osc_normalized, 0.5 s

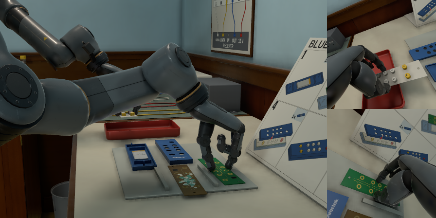R 563 -124 22, 1 0 -100, 97 -26 1, 10, tips 16 27 124, 25 63 126, 6 44 65, -13 41 58. L 442 213 74, 3 -29 -96, -100 -9 0, 15, tips 17 -24 123, 25 -69 125, 6 -44 67, -13 -41 60. Camera 230 -805 275, 29 94 -19, 95 -30 0

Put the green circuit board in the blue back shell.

[-0.030, 0.026, 0.192, 0.002, -0.004, 0.202, 1.00, 0.000, 0.000, 0.000, 0.000, 0.000, 0.000, 0.000, 0.007, -0.002, 0.000, 0.000, 0.000, 0.000, 0.000, 0.000, 0.000, 0.000, 0.000, 0.99, 0.000, 0.000, 0.000, 0.000, 0.000, 0.000, 0.000, 0.000, 0.000, 0.000, 0.000, 0.000]
